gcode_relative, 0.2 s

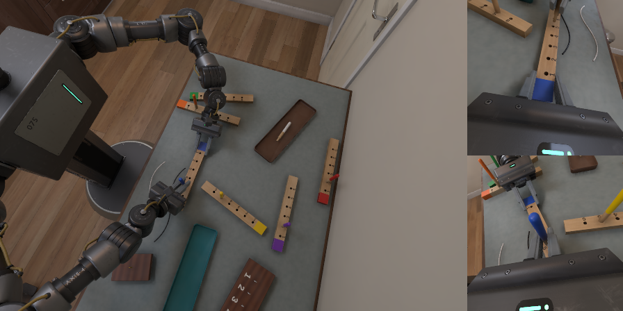R 522 -53 69, 23 78 -57, 96 -29 0, 11. L 526 99 17, -3 -81 -59, -100 4 0, 34. Base. Camera 716 -203 869, -7 35 -93, 96 28 4

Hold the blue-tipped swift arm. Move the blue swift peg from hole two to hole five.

T1 G91 G1 X-1.2 Y-0.1 Z-4.5 A0.0 B0.0 C0.0 S0.0
T2 G91 G1 X0.0 Y0.0 Z0.0 A0.0 B0.0 C0.0 S24.8
